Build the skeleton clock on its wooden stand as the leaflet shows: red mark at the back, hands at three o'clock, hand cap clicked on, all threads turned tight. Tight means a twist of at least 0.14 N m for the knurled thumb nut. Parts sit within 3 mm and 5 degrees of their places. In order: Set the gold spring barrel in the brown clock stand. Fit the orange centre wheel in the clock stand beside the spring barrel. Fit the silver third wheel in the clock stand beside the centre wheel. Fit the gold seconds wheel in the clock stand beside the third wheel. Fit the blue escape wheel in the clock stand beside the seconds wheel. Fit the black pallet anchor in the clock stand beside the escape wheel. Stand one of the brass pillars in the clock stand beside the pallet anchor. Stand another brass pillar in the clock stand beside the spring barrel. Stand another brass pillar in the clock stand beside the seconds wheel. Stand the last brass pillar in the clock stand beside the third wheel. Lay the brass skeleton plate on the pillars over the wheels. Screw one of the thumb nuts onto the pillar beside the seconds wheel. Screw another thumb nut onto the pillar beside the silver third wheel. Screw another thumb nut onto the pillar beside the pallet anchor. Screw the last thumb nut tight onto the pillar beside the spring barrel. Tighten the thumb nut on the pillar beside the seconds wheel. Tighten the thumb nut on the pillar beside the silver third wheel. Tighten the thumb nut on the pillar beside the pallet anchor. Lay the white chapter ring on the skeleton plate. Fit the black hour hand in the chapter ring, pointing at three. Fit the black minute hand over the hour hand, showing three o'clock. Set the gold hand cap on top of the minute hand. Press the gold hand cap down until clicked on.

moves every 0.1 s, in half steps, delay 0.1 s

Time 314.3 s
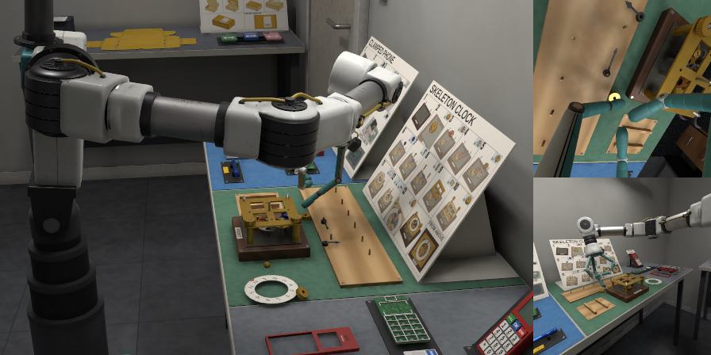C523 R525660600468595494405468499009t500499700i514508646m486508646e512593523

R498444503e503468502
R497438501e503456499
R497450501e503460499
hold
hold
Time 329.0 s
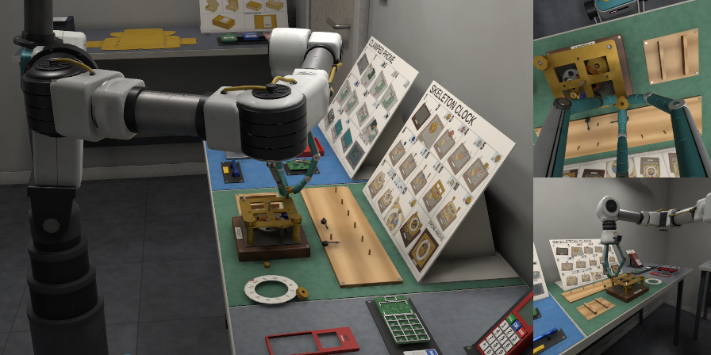C523 R516648592500600500557500582017t500484698i513508699m489507698e507583504

R497506501
R499510502
R499508502
R499506502
hold
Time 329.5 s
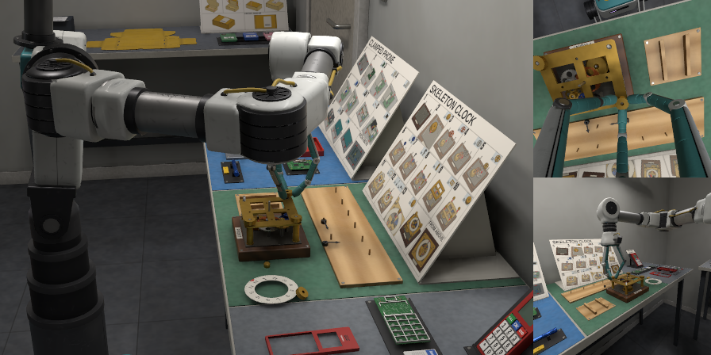C523 R516650592500600500557500582017t500484698i513508699m489507698e507584504

hold
R496500502500522500500
R496500502500550500500
R494498501500588500500
R493498503500620500500
R493498503500640500500
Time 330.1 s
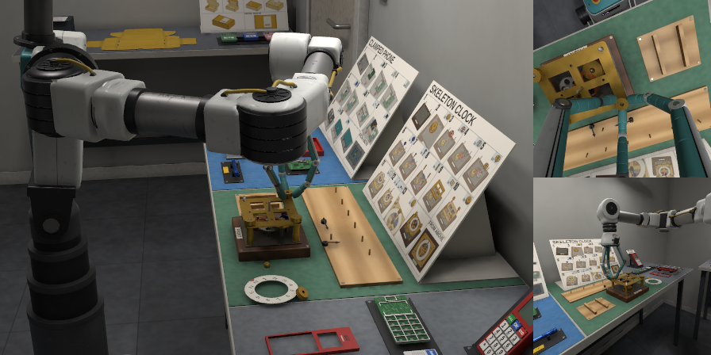C523 R516650591500600500577500563017t500484698i513508698m489507699e507584504

R493500503500650500500e498498492
R493500503500654500500
R495500504500656500500
R495498504500658500500t499507498m512491495
R495498504500658500500
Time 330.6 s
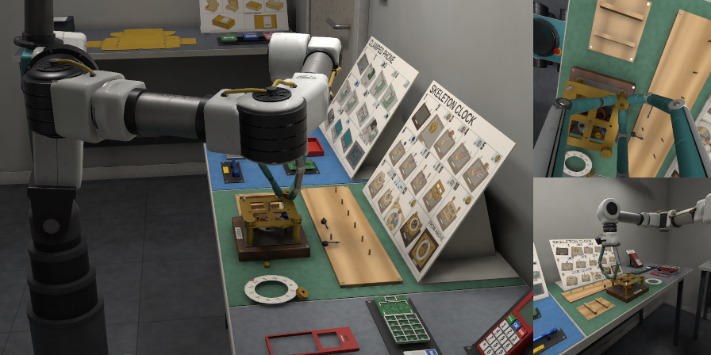C523 R516650591500600500595500470017t500485698i513508698m489508699e507584504

R495498504500658500500e497498493
R498500503500658500500
R498498503500658500500t499507498i489493496m513491495
R498500503500658500500
R498500503500658500500
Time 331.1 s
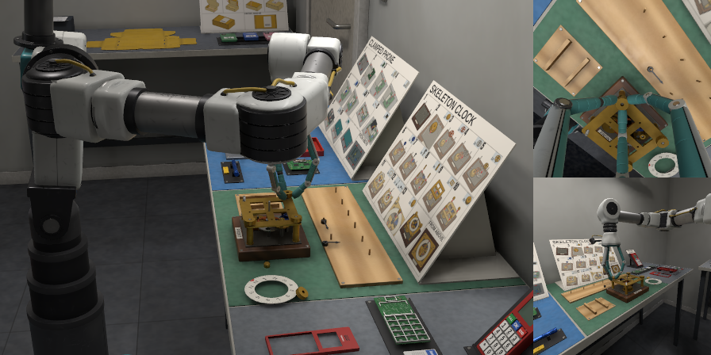C523 R516650591500600500521500402017t500485698i513508699m489507699e507583504

R498500503500658500500e497498493
R498498503500658500500
R499498502500656500500
R499500502498656499500
R499500502498656499500
